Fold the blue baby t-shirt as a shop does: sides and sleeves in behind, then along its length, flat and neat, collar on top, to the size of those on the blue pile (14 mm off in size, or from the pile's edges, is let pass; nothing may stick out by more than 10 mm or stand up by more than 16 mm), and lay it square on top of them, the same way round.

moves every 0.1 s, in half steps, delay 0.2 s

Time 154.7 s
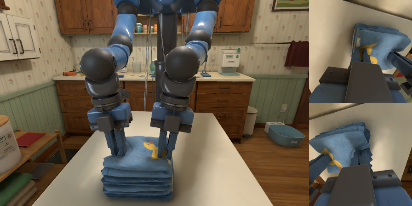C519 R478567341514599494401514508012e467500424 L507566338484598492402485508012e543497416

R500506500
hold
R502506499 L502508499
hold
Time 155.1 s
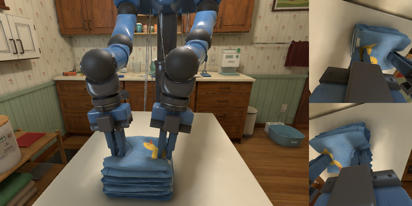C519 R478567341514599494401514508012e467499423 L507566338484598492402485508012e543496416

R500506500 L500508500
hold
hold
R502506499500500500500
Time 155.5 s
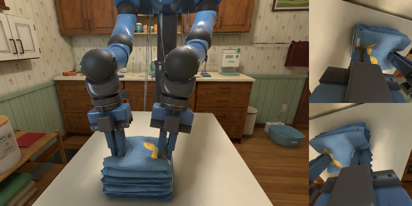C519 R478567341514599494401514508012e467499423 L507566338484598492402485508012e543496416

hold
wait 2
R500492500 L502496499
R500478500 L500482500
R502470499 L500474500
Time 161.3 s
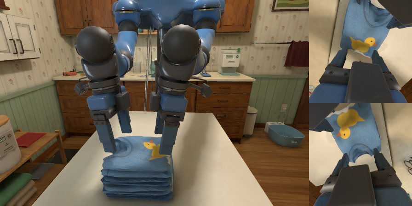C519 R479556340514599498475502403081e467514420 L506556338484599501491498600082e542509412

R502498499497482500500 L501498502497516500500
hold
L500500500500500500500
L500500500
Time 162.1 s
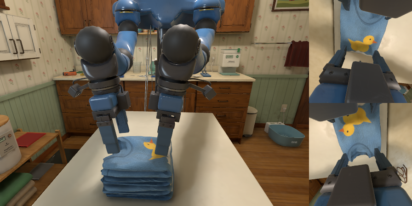C519 R479557340514599499492501400082e467512419 L506557338485599501508500600083e542508412

R501526502498500501504 L500526500500500500504
R501518502 L500518500
R500512500500500500508 L500510500500500500508
R500510500 L501510502
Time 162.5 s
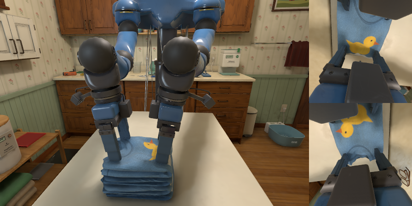C519 R479562340514599499492500400082e467514420 L506562338485599502508500600083e542510413

R500510500500500500512 L503510500498500501504
R501512502 L502510499
R500510500 L500510500
R500506500
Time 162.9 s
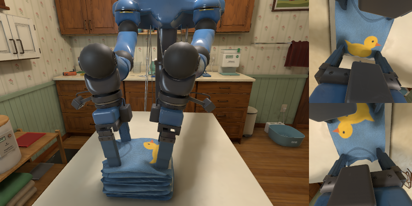C519 R479565340514599499492500400093e467514420 L506564338484599501508500600094e542511413

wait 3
R500502500
R500504500 L500504500
R500504500 L500506500
R500506500 L500506500
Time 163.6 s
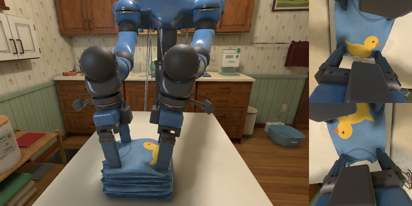C519 R479566340514599499492500400093e468515420 L506565338484599501508500600094e542511413

L500506500
R500506500 L500508500
R500508500
L500508500502500499500
R500508500 L500510500
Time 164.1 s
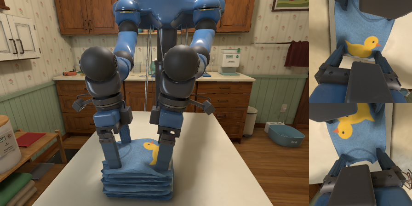C519 R479566340514599499492500400093e468515420 L506566338484599501508500600094e542511413

hold
R502510499 L500510500
hold
R500508500
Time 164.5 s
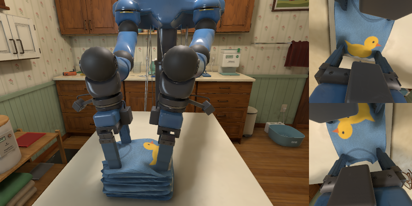C519 R479566340514599499492500400093e468515420 L506566338484599501508500600094e542510413

hold
hold
hold
R500506500 L500508500500500500500
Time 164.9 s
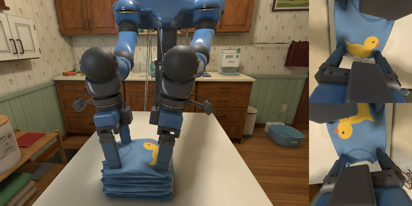C519 R479566340514599499492500400093e468514420 L506566338484599501508500600094e542510413

R500496500 L500498500
R502482499 L500484500
R502472499 L500476500
R501468502 L498470501
R500468503 L500466503
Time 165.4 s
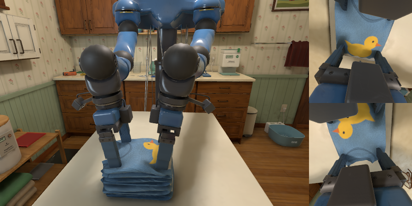C519 R479564340514599499492500400094e468514420 L506564338485599501508500600094e542511413

R501468502 L503468500
R512480498 L522480498
R524494498500500503495 L540492499500500503500
R529500497501500504500 L548498500501500504500
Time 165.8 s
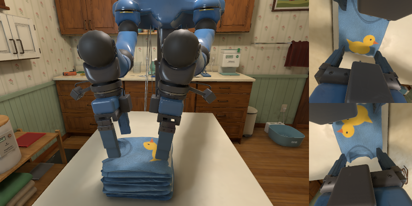C519 R479557340514599499492500400094e468513419 L506558338485599501508500600094e542510412

R529500497501500504493 L550498498501500504500
R527500499500500503500 L550496498
R528500500500500503500 L548498500500500503500
R527498499500500503500 L547496498501500504500
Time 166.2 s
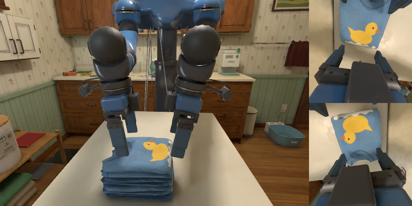C519 R485557339511599500492501400094e471510419 L516556338482598501508500600094e548514412

R524498498500500503500 L544496500
R516500500500500503500 L528498500
hold
R500500500500500500497 L500500500500500500500
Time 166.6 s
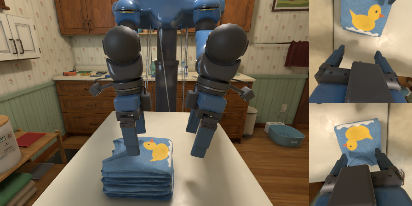C519 R491557339509600500492500400087e475508418 L526556337480598502508500600094e554517412

hold
hold
hold
hold
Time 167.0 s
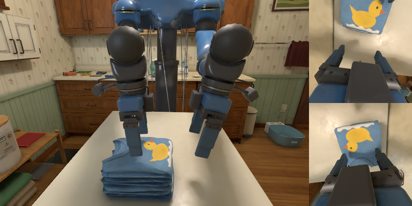C519 R492557339509600500492500400087e476507418 L528556337480598502508500600094e555517412

hold
R498498501
hold
hold
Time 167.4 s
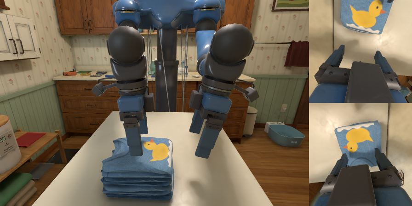C519 R492557339508600500492500400084e476507418 L528556337480598502508500600094e555517412

hold
R500510500
R500520500
R500524500
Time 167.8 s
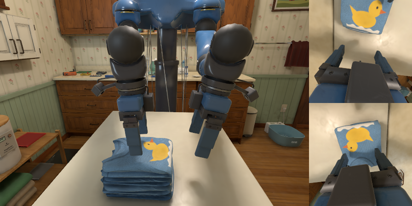C519 R492557339509600499492500400084e476507418 L528556337480598502508500600094e555517412

R500524500500500500504
R501518502
R500510500500500500507
R500508500
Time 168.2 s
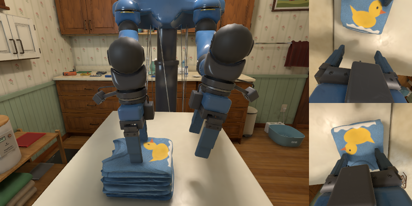C519 R492563339508600500492501400084e476508418 L528556337480598502508500600094e555517412

R500508500500500500510
R500508500
R500508500
R500506503
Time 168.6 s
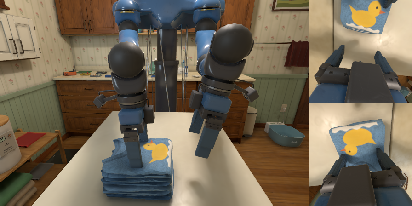C519 R492564339508600500492501400093e476507418 L528556337480598502508500600094e555517412

hold
R500502500
hold
hold
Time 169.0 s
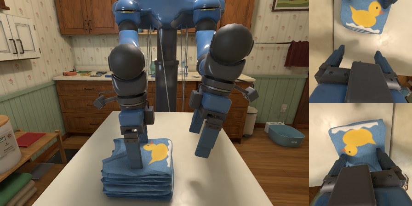C519 R492565339508600500492500400093e476508418 L528556337480598502508500600094e555517412

hold
R500504500
hold
R500504500
hold
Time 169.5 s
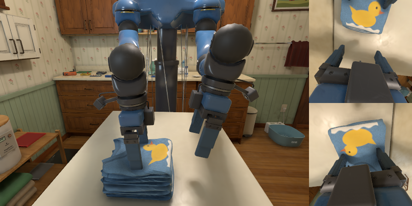C519 R492566339508600500492501400093e476508418 L528556337480598502508500600094e555517412

R500504500
R500506500
hold
hold
R501506502
R501508502
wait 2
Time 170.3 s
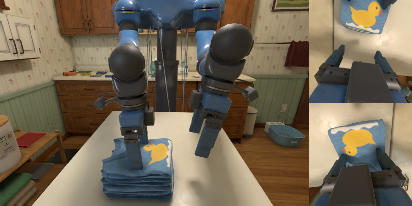C519 R492566339508600499492500400093e476508418 L528556337480598502508500600094e555517412

hold
R500490500
R500478500
R500472500
R500468500
R500466503
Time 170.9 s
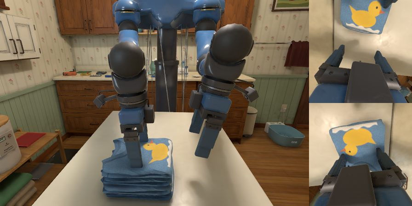C519 R492564339508600500492501400093e476508418 L528556337480598502508500600094e555517412

R497466503
R484476503499500498500
R468484505500500497500
R461488506500500497500
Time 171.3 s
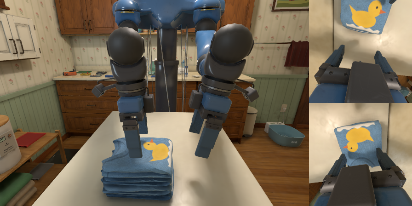C519 R491557339508600500492500400094e476507418 L528556337480598502508500600094e555517412

R460488504499500496500
R459486507
R461486506500500497500
R461488506500500497500
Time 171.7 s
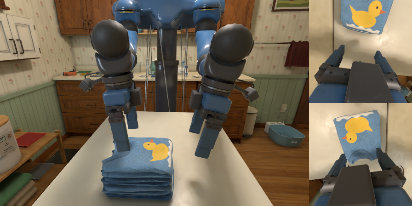C519 R484553340511599499492500400094e471511419 L528556337480598502508500600094e555517412

R465488505500500497500
R477492503500500497500
hold
hold
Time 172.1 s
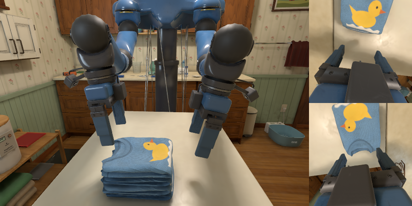C519 R475551341513599499492500400094e466513419 L528556337480598502508500600094e555517412

hold
hold
L500498500
R500494500e500494500 L500492500e500494500
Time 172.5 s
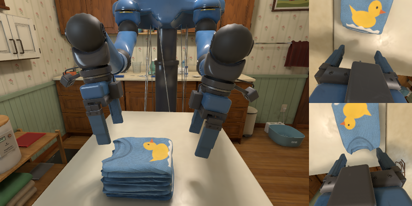C519 R474550341514599499492500400094e465513419 L528556337480598502508500600094e555517412

R500482500e500482500 L500482500e500484500
R501470502e500470500 L498470501e500472500
R501460502e500462500 L500460503e500464500
R500452503e500458500 L500452503e500460500
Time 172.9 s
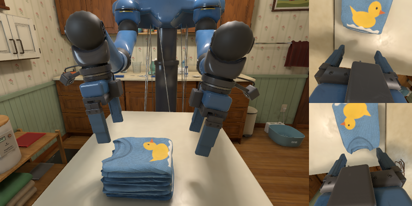C519 R474549341514599499492500400094e465511419 L528554337480598502508500600094e555516412

R500450503e500458500 L501452502e502458499
R500454500e500456500 L500454500e502458499
R500458500e500458500 L500458500e500460500
R500460500e500460500 L500458500e500460500
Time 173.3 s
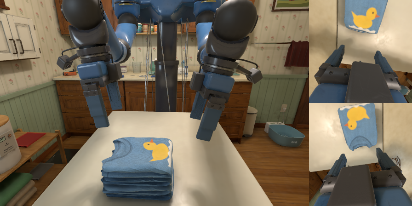C519 R474538342514599499492500400094e465502419 L528544337480598502508500600094e555507412

R500462500e500462500 L500462500e500462500
R500464500e500462500 L500464500e500464500
R500466500e500464500 L500466500e501464502
R501462502e500464500 L501462502e501464502
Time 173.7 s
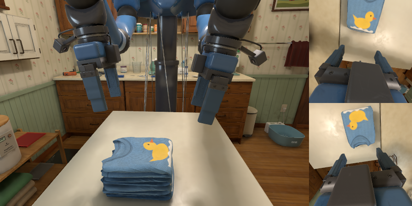C519 R474529341514599499492500400094e465493419 L528535337480598502508500600094e555498412

R500462503e500464500 L501462502e501464502
R498462501e500462500 L500464500e500462500
R500464500e500462500 L498464501e500462500
R500460500e500460500 L498460501e500462500
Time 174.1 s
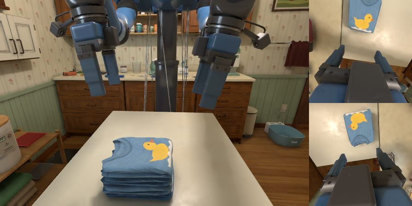C519 R474521341514599499492500400094e465485419 L528526337480598502508500600094e555489412

R501460502e500462500 L501460502e500462500
R501460502e500462500 L501460502e500462500
R501462502e500462500 L500460500e500462500
R500466500e500464500 L500466500e500464500
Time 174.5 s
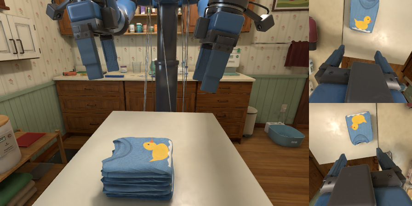C519 R474512341514599499492500400094e465476419 L528518337480598502508500600094e555481412

R500478500e500470503 L500478500e500470503
R498490501e500484503 Le500484503
L498498501
L500498500
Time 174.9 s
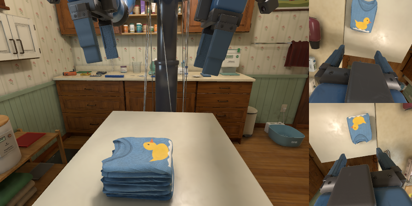C519 R474506341514599499492500400094e465468419 L528511337480598502508500600094e555473412

hold
hold
hold
hold
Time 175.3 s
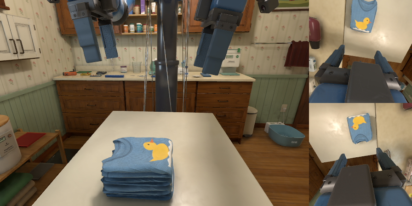C519 R474506341514599499492500400094e465468419 L528511337480598502508500600094e555472412

hold
hold
hold
hold
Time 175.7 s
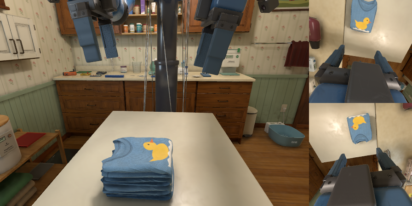C519 R474505342514599499492500400094e465468419 L528511337480598502508500600094e555472412

hold
hold
hold
hold
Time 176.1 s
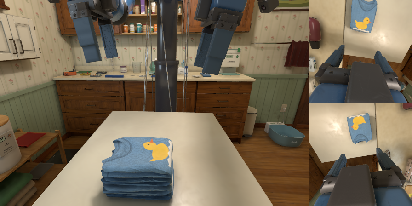C519 R474505341514599499492500400094e465468419 L528511337480598502508500600094e555472412

done
